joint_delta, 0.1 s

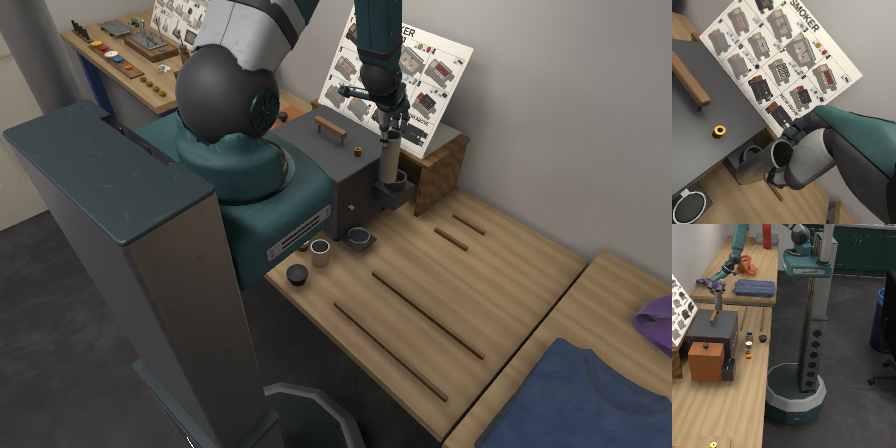R joints -9 47 120 -24 0, 553 92 1067, 0 0 -100, 99 15 0, 38, tips 15 18 124, 21 72 125, 5 72 125. Torso joints 923. Base. Camera -205 -395 1658, 54 47 -70, 66 -75 1

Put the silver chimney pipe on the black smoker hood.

R503519430548499486t502524494i500486496m500490497 B500500500
